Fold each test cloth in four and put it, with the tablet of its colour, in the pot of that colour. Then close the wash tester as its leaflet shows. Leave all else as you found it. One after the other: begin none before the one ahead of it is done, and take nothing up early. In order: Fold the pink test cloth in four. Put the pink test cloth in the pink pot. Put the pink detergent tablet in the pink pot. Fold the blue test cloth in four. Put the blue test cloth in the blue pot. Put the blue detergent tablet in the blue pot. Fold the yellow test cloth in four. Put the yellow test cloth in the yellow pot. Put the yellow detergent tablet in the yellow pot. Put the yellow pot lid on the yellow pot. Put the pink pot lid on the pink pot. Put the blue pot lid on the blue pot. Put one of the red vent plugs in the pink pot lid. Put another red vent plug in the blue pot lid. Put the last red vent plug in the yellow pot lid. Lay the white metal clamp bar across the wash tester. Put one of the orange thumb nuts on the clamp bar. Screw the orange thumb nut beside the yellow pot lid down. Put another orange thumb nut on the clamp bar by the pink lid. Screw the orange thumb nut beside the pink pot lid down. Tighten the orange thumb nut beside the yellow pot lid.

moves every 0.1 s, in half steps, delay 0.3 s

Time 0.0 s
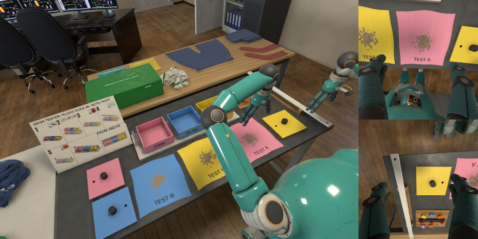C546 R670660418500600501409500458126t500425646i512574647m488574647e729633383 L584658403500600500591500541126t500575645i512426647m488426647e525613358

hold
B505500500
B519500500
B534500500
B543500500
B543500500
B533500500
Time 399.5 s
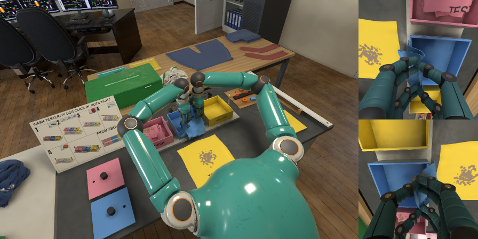C546 R514674431495600507542508410000t500494644i512506645m488507646e590632427 L496675423498600508458492590000t500506643i512492645m488492645e450619361

R491512522 L489510522506500502500
R493510516504500500500 L491508516504500502500
R496506510 L496506510
hold
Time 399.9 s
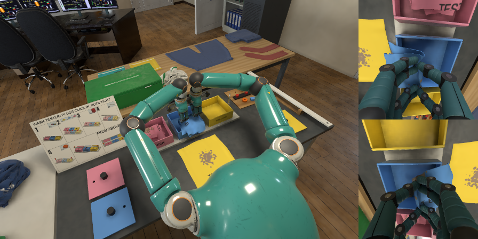C546 R511677437493599511542512410000t500494644i512506645m488507646e589634427 L494678429497599512458488590000t500506643i512492645m488493645e451621362

hold
hold
hold
hold
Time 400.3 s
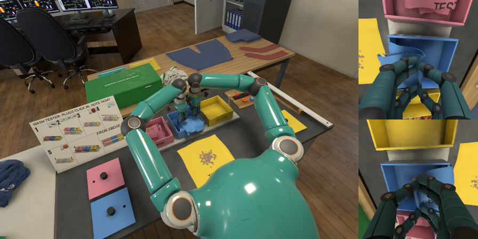C546 R510678439493599512542514410000t500494644i512506645m488507646e588634427 L493679431496599513458487590000t500506643i512492645m488493645e451622363

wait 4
R498502504500500502500 L498502502
R498504506 L496502506502500500500
R495506512502500500500 L493506512502500502500
R491508516504500500500 L491508516502500502500
R489512518504500502500 L489512518504500502500
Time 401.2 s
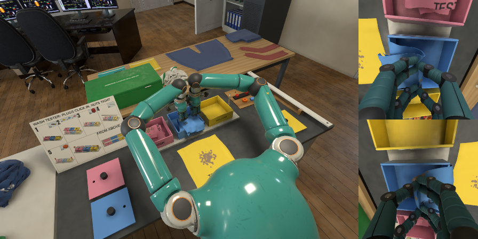C546 R510678439492599512542514410000t500494644i512506645m488507646e588634427 L492679431496599513458486590000t500506643i512492645m488493645e451622363

R489512520 L487514519
R489514522504500502500 L489514522504500502500
R491516522506500502500 L489514522504500502500
R491516522e496504500 L489516522504500502500
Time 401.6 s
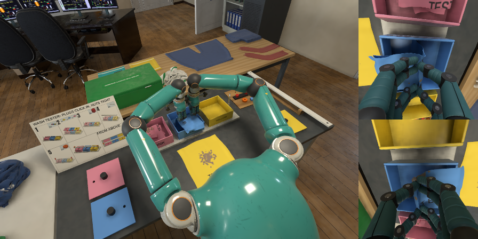C546 R508680443491599514542516411000t500494644i512506645m488507646e586636427 L490681435494599516458484589000t500506643i512492645m488493645e452624364

R489516522504500502500e492502500 L489516522506500502500
R489518522506500502500 L489516522
R491520522 L491518522504500502500
R493520520504500502500 L491522518506500502500e502506504
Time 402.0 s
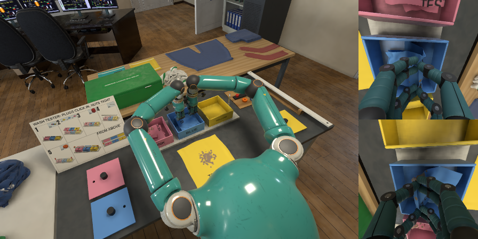C546 R506684448490598517541519411000t500494644i512506645m488507646e585637427 L488684439493598518459481589000t500506643i512492645m488493645e453626366

R493520514504500502500 L491522514e500504502
R498522508504500502500 L496522508
R500526504 L498524502502500500500
R502526502 L500524500
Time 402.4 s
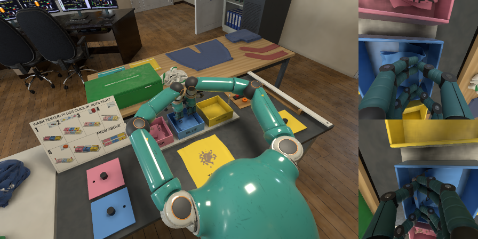C546 R504688452489597520541523412000t500494644i512506645m488507646e584639428 L486688444492597522459477588000t500506643i512492645m488493645e453628367

R500522500 L498522500
R500516500 L498516500
R500510500 L500510500
hold
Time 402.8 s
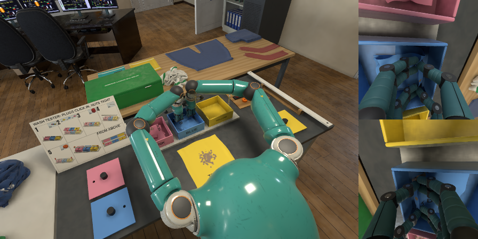C546 R503693453488597521541524412000t500494644i512506645m488507646e584642428 L486693445492597523459476588000t500506643i512492645m488493645e453630367

hold
hold
R500496500 L500496500
R502492500 L500492498
